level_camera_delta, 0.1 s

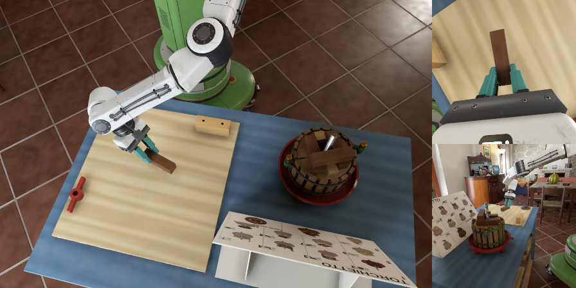R -256 936 469, 38 89 -24, -52 0 -85, 29. Base. Camera 1014, -5 88 47, 100 5 0

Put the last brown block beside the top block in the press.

R548475499500492500471 B500500500
